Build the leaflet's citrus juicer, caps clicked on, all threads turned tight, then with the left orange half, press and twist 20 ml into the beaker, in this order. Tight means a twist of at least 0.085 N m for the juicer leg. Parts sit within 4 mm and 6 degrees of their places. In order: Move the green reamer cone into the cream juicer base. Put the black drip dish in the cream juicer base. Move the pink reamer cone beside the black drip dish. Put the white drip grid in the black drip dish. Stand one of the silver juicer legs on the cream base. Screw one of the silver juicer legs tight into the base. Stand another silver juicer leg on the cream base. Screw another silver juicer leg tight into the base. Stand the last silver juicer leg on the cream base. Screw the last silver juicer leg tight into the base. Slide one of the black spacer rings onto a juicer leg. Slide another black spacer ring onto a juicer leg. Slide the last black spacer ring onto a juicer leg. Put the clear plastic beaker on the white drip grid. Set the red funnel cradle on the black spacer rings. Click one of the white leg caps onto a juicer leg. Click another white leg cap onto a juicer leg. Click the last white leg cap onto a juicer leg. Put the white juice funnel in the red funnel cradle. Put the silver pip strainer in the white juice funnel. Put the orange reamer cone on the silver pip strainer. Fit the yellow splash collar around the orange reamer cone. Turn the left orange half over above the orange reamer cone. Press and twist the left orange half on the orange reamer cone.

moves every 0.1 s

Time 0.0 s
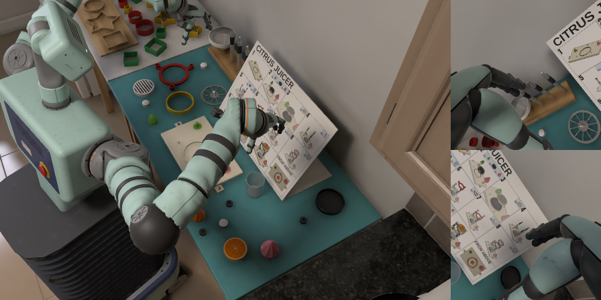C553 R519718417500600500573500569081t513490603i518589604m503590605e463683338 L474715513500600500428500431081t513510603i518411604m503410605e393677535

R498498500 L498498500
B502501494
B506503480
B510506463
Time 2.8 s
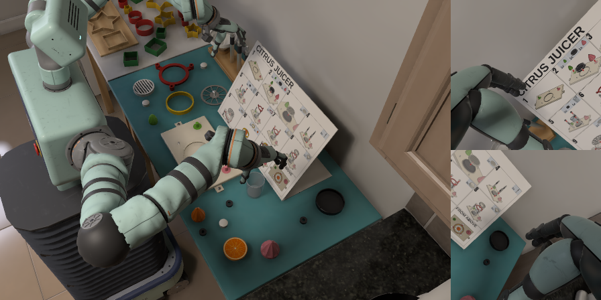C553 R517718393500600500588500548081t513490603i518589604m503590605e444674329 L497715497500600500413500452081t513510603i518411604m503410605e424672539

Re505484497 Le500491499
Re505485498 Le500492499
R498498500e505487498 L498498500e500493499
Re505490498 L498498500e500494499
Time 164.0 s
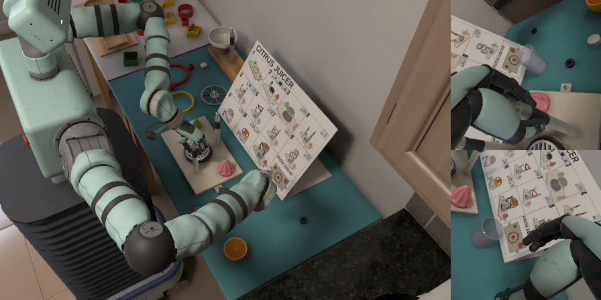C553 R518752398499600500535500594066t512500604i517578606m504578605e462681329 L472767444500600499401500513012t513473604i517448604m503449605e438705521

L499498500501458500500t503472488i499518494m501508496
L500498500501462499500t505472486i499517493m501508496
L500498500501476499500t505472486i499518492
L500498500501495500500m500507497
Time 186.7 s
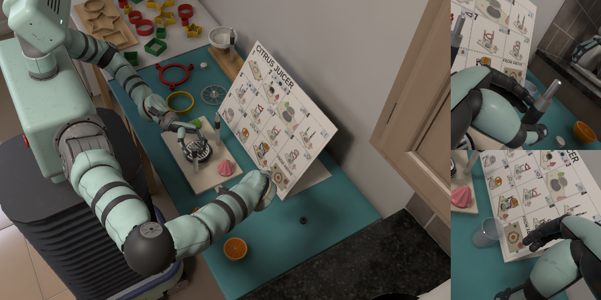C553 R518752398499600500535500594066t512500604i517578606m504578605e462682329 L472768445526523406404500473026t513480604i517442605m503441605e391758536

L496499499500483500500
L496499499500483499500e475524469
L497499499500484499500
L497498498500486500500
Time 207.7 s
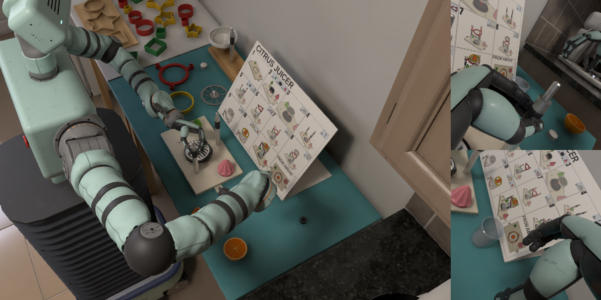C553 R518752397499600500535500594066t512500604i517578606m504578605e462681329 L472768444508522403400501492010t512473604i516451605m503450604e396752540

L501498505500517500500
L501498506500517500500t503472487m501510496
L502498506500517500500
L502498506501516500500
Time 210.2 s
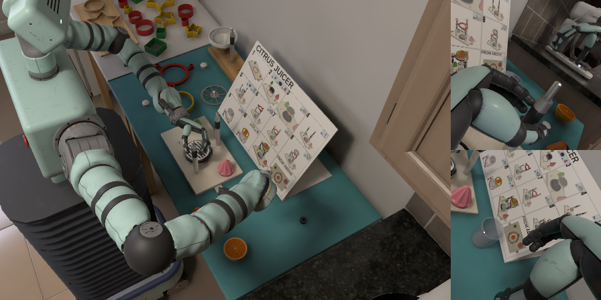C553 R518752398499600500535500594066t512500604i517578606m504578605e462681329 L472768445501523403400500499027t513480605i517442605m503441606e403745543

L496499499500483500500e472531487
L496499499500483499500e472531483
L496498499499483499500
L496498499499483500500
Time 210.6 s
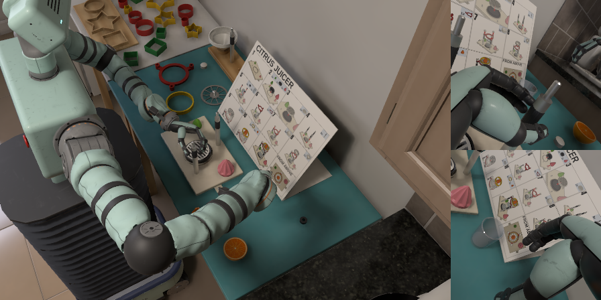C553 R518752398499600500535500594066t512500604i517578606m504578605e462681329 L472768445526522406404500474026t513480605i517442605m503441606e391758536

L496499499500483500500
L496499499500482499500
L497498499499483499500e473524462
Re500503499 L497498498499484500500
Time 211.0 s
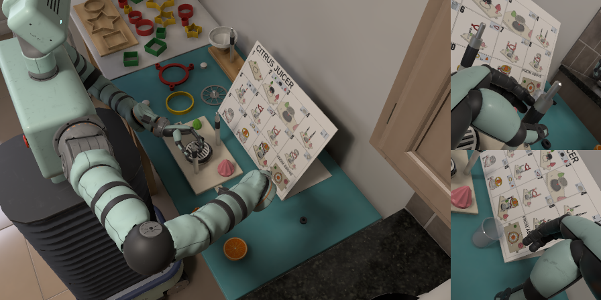C553 R518752397499600500535500594066t512500604i517578606m504578605e462681329 L471768445548522415413500450026t513480605i517442605m503441606e378769522

L497499498500489500500
L498499500500495500500
hold
hold
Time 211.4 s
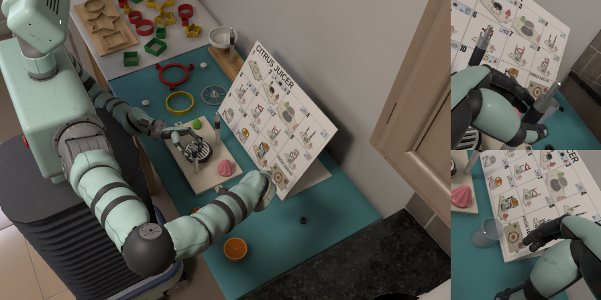C553 R518752397499600500535500594066t512500604i517578606m504578605e462682329 L471768445555522419417500444026t513480605i517442605m503441606e374772515

L499499500
L499499499500500499500t500496499i500501499m501501499
Lt501489498i500506499m501504499
Lt500497499i500501500m500501500
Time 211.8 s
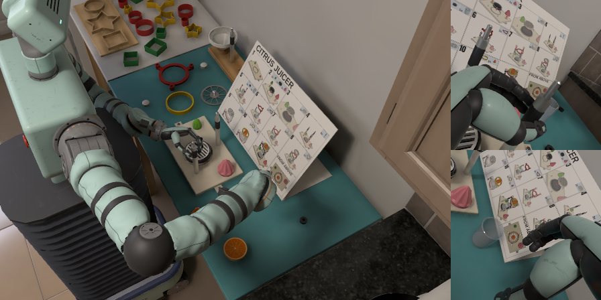C553 R518752397499600500535500594066t512500604i517578606m504578605e462682329 L471768444555522419417500444018t513474604i517445605m504443605e373773514

Lt501490497i500506499m500503499
Lt501484495i500510497m500506498
Lt502475490i500516494m500509497
Lt503475488i499516493m500508497
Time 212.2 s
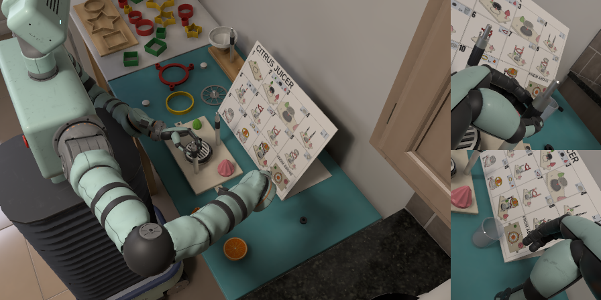C553 R517752397499600500535500594066t512500604i517578606m504578605e462682329 L471768444555522419417500444011t513471603i518448604m503447604e373773514

Lt503474487i499517493m500508497
L500498502500503500500
L500499503501509500500
L501499504500514500500
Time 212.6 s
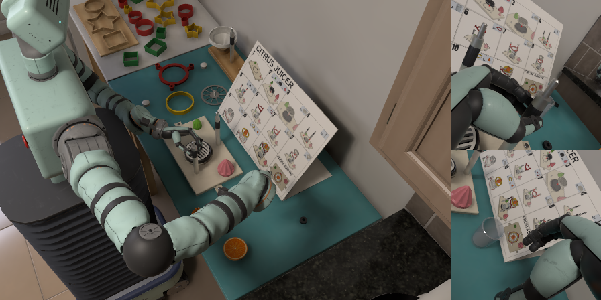C553 R517752397499600500535500594066t512500604i517578606m504578605e462682329 L471768444547522415412501452010t513470603i518448604m503447604e376771518

L501498504500517500500
L501498504500517500500
L502498504500517500500
L502498505500517500500
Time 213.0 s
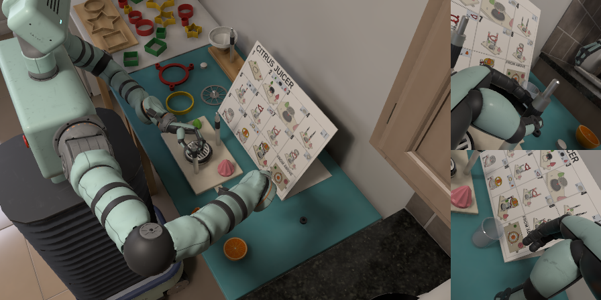C553 R518752397499600500535500594066t512500604i517578606m504578605e462682329 L471768444524522406403501475010t513470603i518448604m503447604e387761533

L502498505500518500500
L503498505501518500500
L503498505501517500500
L503497505500517500500
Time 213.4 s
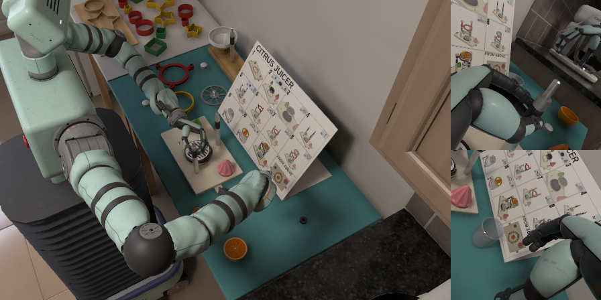C553 R518752397499600500535500594066t512500604i517578606m504578605e462682329 L472768445499522403400501501010t514471603i518449604m503448604e400748542

L503497505500517500500
L504497505500517500500
L504497505501516500500
L503497506501512500500
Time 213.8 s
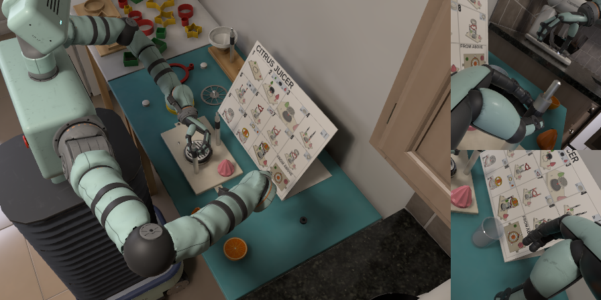C553 R518752397499600500535500594066t512500604i517578606m504578605e462682329 L472768445476523406403501524010t514472604i518449604m503449603e413736543

hold
Lt502472486m501505498e501498500
hold
hold
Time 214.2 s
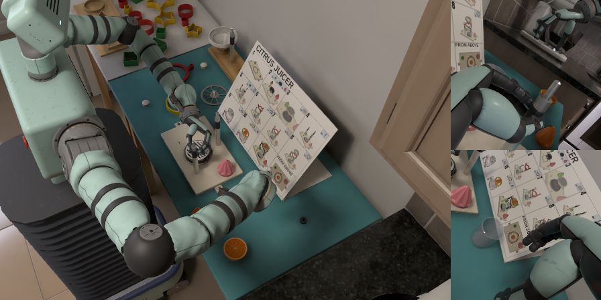C553 R518752397499600500535500594066t512500604i517578606m504578605e462682329 L472768445474523406404500527010t514471604i518449604m504449603e414734542

hold
Lt501485494i500508497m500503499
Lt500499500i500501500m499500500
Lt500501500i500499500m500499500
Lt500502500i500499500m500498500
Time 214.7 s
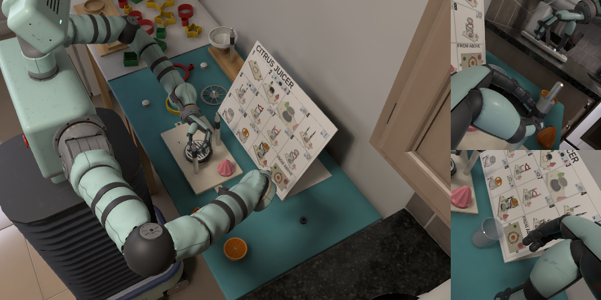C553 R518752398499600500535500594066t512500604i517578606m504578605e462682329 L472768446474523406404500527012t514473604i518448604m503448603e414733543

Lt500502500i500498500m500497500
Lt500503500i500497500m500497500
Lt500507500i500495500m500495501
Lm500497501
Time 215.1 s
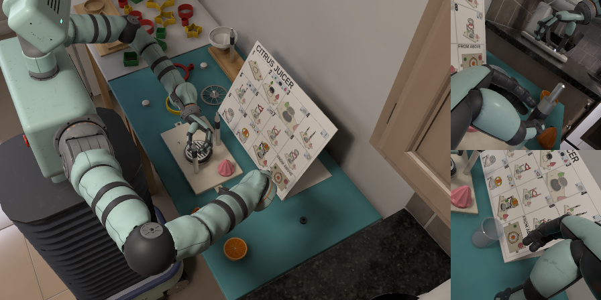C553 R518752398499600500535500594066t512500604i517578606m504578605e462682329 L473768446474523406404500527019t514476604i518445604m504444604e414733543

Lt499504501i500497501m500498502
Lm500499501
L498499500500497500500
L497499498500491500500m500499500
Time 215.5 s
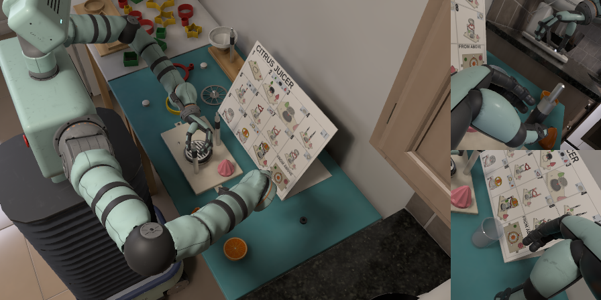C553 R518752398499600500535500594066t512500604i517578606m504578605e462682329 L473768446476523406403500525026t513480605i518442605m504442605e414734543

L496499497500486500500
L495499498499484499500
L495499498499483499500
L495499498500483500500
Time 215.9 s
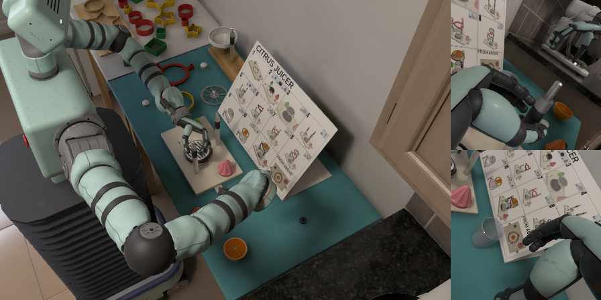C553 R518752398499600500535500594066t512500604i517578606m504578605e462682329 L472768445498523403400501503026t513480605i518442605m503441605e403745542

L496499499500483500500
L496499499500482500500
L496499499499482500500
L496499499499483499500e470531473
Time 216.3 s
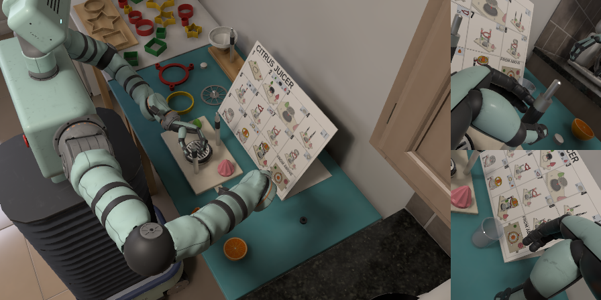C553 R518752398499600500535500594066t512500604i517578606m504578605e462682329 L472769445523523405403500476026t513480605i518442605m503441605e390759535

L496498499500483499500
L496498499500483500500
L497498498499483500500
L497499498499484499500
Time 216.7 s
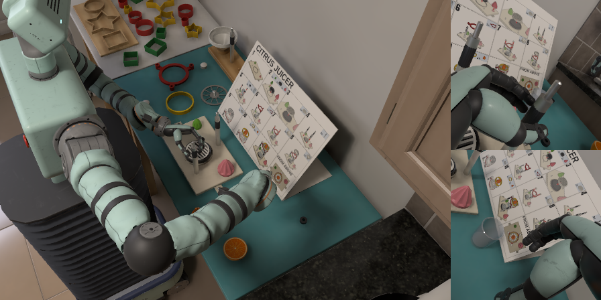C553 R518752398499600500535500594066t512500604i517578606m504578605e462682329 L471768445546523414412500453026t513480605i518442605m503441605e377770521

L497499499500488499500
L498498499
hold
hold
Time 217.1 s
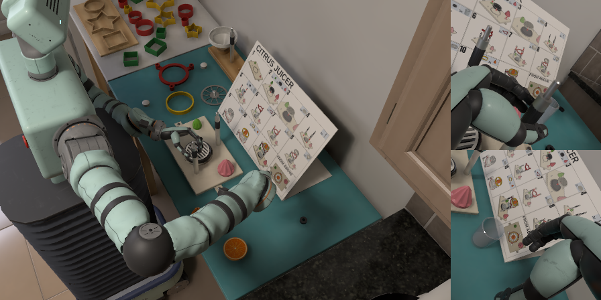C553 R517752397499600500535500594066t512500604i517578606m504578605e462682329 L471768444555523420417501444026t513480605i518442605m503441605e372773513

hold
Lt500496499i500501500m500501500
L499499500499500500500t501489498i500506499m500503499
L499499501t500494500i500505500m500505500
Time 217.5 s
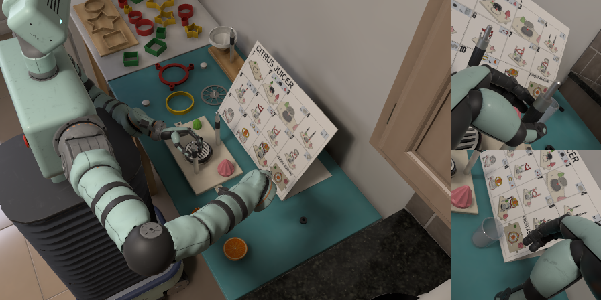C553 R518752397499600500535500594066t512500604i517578606m504578605e462682329 L471768444555522419417500444021t513476604i518444605m504442605e372773512

Li500504500m500505500
Lt500504500i500503500m500504500
Lt500503500i500504500m500505500
Li500504500m500505500
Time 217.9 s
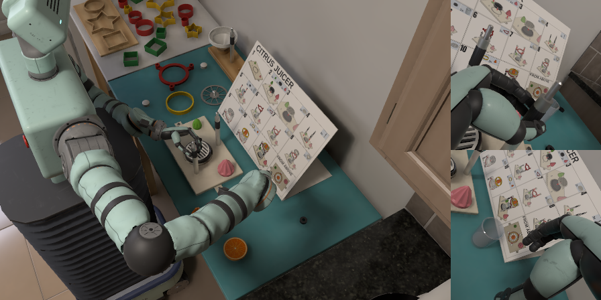C553 R518752397499600500535500594066t512500604i517578606m504578605e462682329 L471769445555522419417500444016t513476604i518448605m504448605e372773513

Li500504500m500505500
Lt501491498i500505498m500502499
Lt502479493i499512495m500505497
Lt503470487i499518491m500509495
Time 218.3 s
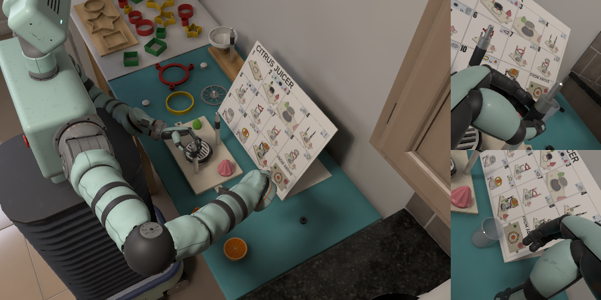C553 R518752398499600500535500594066t512500604i517578606m504578605e462682329 L472769445555522419417500444011t513474604i518451605m503450605e372773513

L498498500500501500500m501510495
L499499501500507500500t503472487i500520491m501511495
L499499502500513500500t504472487i503520491
L499499503500516500500
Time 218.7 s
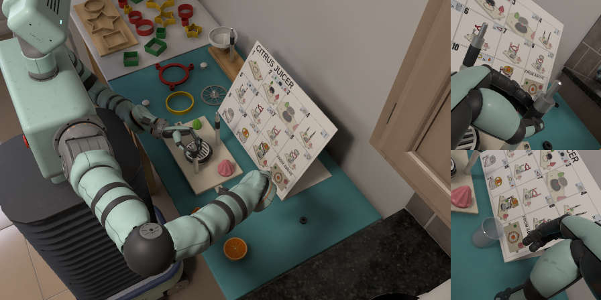C553 R518752397499600500535500594066t512500604i517578606m504578605e462682329 L472769445547522414412500452010t513473604i518451605m504450605e376771519

L500498503500517500500
L500498503500517500500
L500498503500517500500
L500498503500518500500
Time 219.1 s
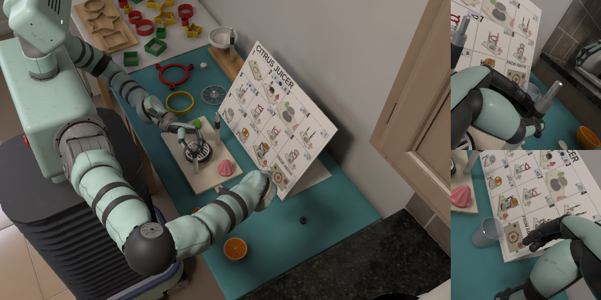C553 R518752397499600500535500594066t512500604i517578606m504578605e462682329 L472769445525522406403500475010t513473604i516451605m504451604e388760534

L500498504500518500500
L500498504500518500500
L500497504500518500500
L501497504500518500500
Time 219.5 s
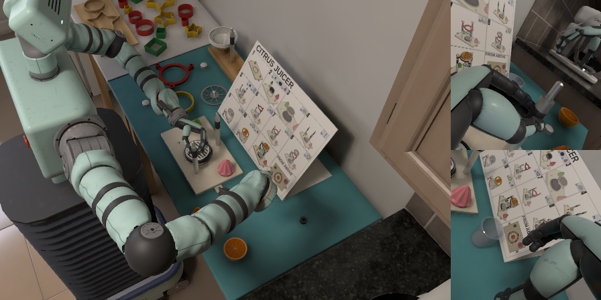C553 R518752397499600500535500594066t512500604i517578606m504578605e462681329 L472768445499522402400501501010t514474604i516451605m504451604e402746542

L501497504501517500500
L501497504501517500500t502470486m500508497
L501497503500515500500e524477496
L500497503500509500500
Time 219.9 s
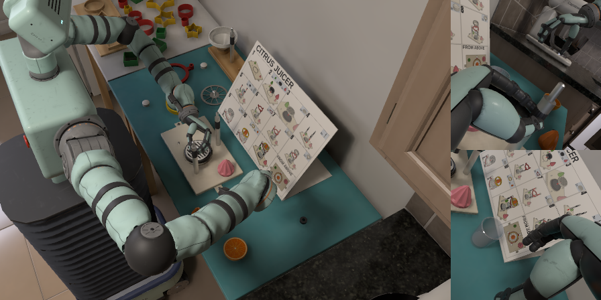C553 R518752398499600500535500594066t512500604i517578606m504578605e462681329 L473768446476522405403501525008t513471604i516451605m503452605e413734543

Lt502473487i500520490m501509495
L498498499t502482492i500519492m501510496
Lt503486494i500513495m500507497
Lt503490496i500511496m500501500
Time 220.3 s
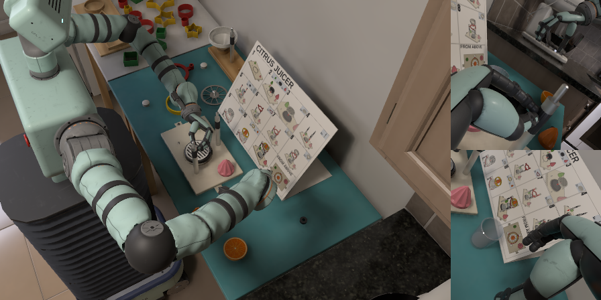C553 R518752398499600500535500594066t512500604i517578606m504578605e462682329 L473768447474522406404500527000t512464602i517454605m504458602e415733543

Lt502496498i500505497m500496501
Lt501508502i500494500m500490502
Lt501516503i500487501m499486502
Lt501518503i500486501m499487502
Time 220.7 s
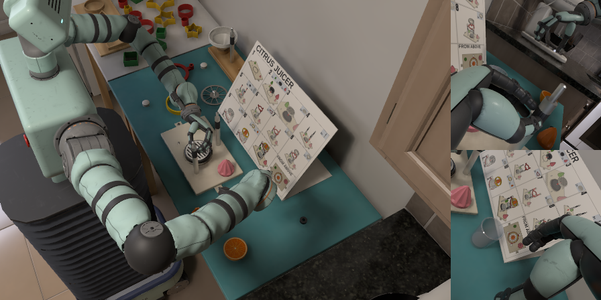C553 R518752398499600500535500594066t512500604i517578606m504578605e462682329 L473768446474522406404501527015t513474604i518446605m504446605e415733543

Lt501515502i500489501
Lt500506500i500496500
Lt500501500
L499498501501500500500t500498500i500501500
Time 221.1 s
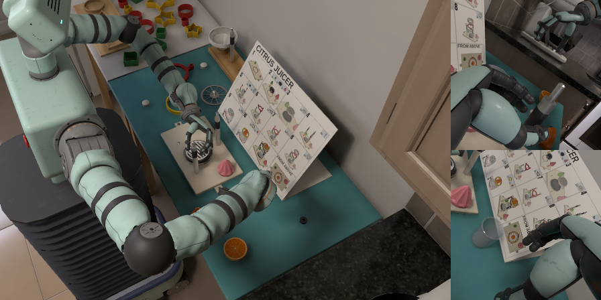C553 R518752398499600500535500594066t512500604i517578606m504578605e462682329 L473768446474522406404500527030t513482604i518440605m503441605e415733542

L498496498506497499500
L496494496512494497500
L496493496515492497500
L496492497516491497500
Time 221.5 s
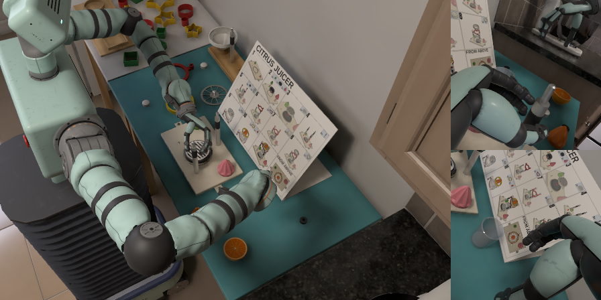C553 R518752398499600500535500594066t512500604i517578606m504578605e462682329 L472767445484540410402500518028t513481605i518440605m503441605e416727545

L497492497517491497500
L498491498517492498500
L497491498516492498500
L497492498517492499500
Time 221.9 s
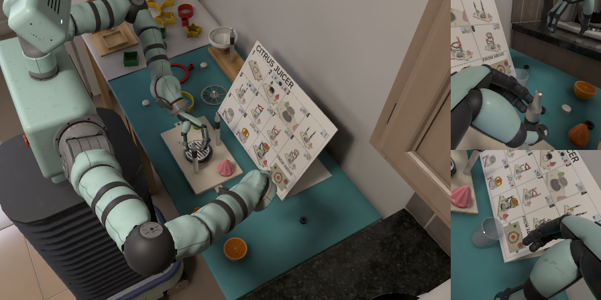C553 R518752398499600500535500594066t512500604i517578606m504578605e462682329 L472764444496561421400500505028t513481605i518440605m503441605e422715544

L498492499517492500500e521463485
L498492499517491500500e519470482
L498492498517491500500e517478481
L498492497517492501500e517477478
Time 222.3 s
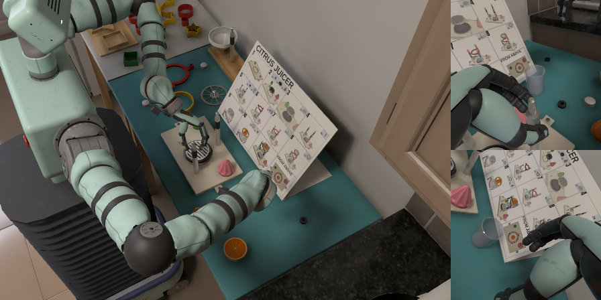C553 R518752397499600500535500594066t512500604i517578606m504578605e462681329 L472762444505579439400500491028t513481605i518440605m503441605e430702538

L498492498517492502500e518472472
L498491497517491502500e517470469
L499492497517491503500e516470464
L499492497517492504500
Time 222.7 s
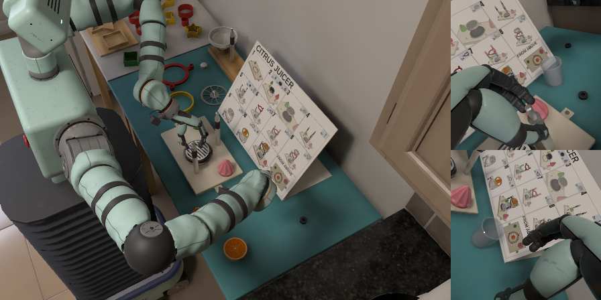C553 R518752398499600500535500594066t512500604i517578606m504578605e462681329 L472760444508592462402500479028t513481605i518440605m503441605e437690525

L499493497516492504500
L500492497516491504500
L499492497516491505500
L499492497516492505500
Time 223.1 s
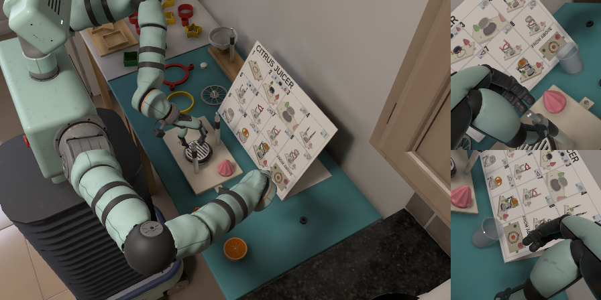C553 R518752398499600500535500594066t512500604i517578606m504578605e462681329 L472758444505599486406500466028t513481605i518440605m503441605e441679509

L500488498514493505500
L498485502511494504500
L493488518506496503500
L489494536
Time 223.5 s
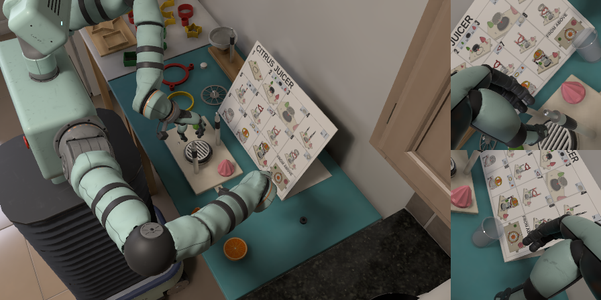C553 R518752397499600500535500594066t512500604i517578606m504578605e462681329 L470753449500600499409500459028t513481605i518440605m503441605e439671501

L486501547501500500500
L485506552
L486508553
L489508552
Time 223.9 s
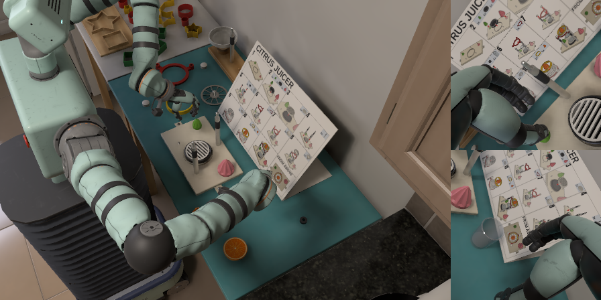C553 R518752398499600500535500594066t512500604i517578606m504578605e462681329 L465756471501600500409500459028t513481605i518440605m503441605e435669520

L492508552
L495508553500500500500
L499508553
L504508553
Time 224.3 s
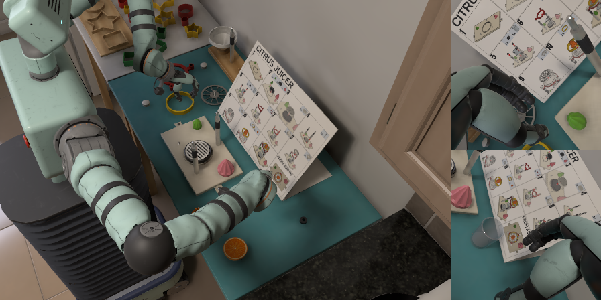C553 R518752398499600500535500594066t512500604i517578606m504578605e462681329 L464760494500600499408500460028t513481605i518440605m503441605e424673541

L508508552
L512508552
L516508550
L519507549
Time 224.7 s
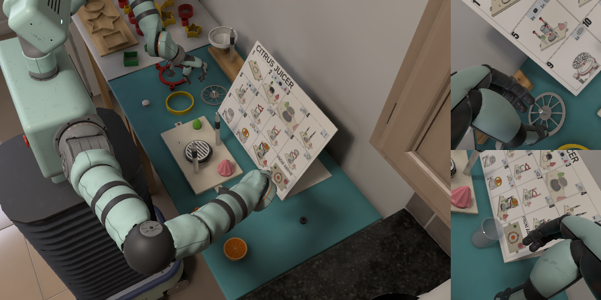C553 R518752398499600500535500594066t512500604i517578606m504578605e462681329 L471764517500600499408500460028t513481605i518440605m503441605e411677555

L520507549e485505511
L520507547
L516504537500501499500
L511502527
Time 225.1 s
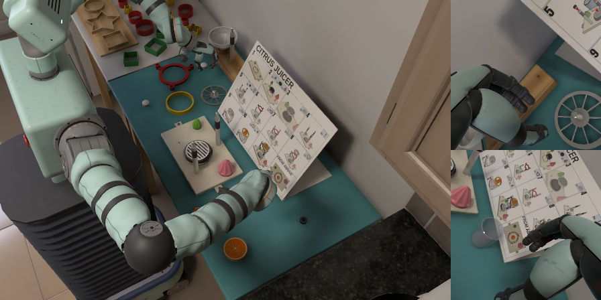C553 R518752398499600500535500594066t512500604i517578606m504578605e462681329 L479767535500600499408500461028t513481605i518440605m503441605e406680559

L505501514
hold
hold
L499498499
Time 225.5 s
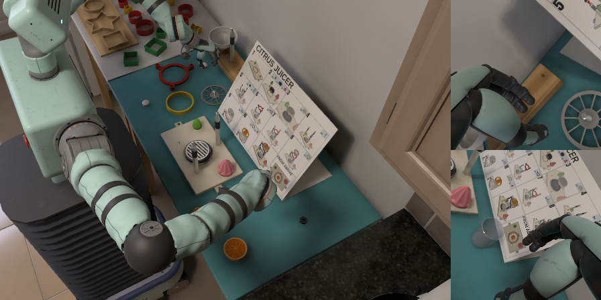C553 R518752398499600500535500594066t512500604i517578606m504578605e462681329 L480767537500600500408500460028t513481605i518440605m503441605e405680559

hold
hold
R498499499e500505498 L499500500
Re500509496 Le504499497
Re500510495 Le504497496
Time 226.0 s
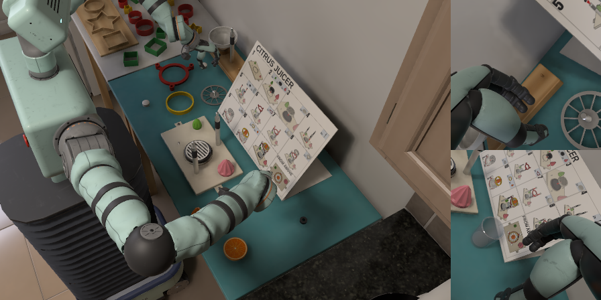C553 R518753398499600500535500594066t512500604i517578606m504578605e462683328 L480768537501600499408500460028t513481605i518440605m503441605e406680559

Re500511495 Le503497496
Re500510495 Le503497496
Re501508497 Le504497495
Re501506498 Le503497496
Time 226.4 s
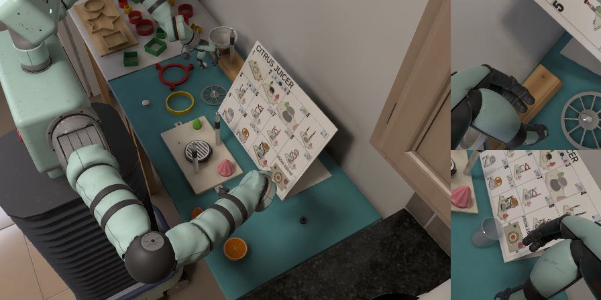C553 R518752397499600500535500594066t512500604i517578606m504578605e462686326 L480767537500600500408500460028t513481605i518440605m503441605e407678557

R498499501e500505499 L499500500500500500500e503498496
R499498501 L499499501e501498498
hold
hold
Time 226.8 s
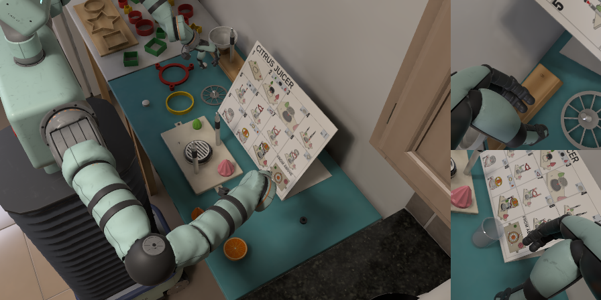C553 R518752397499600500535500594066t512500604i517578606m504578605e462687326 L480768537500600500408500460028t513481605i518440605m503441605e407677556

hold
R498497500
hold
hold
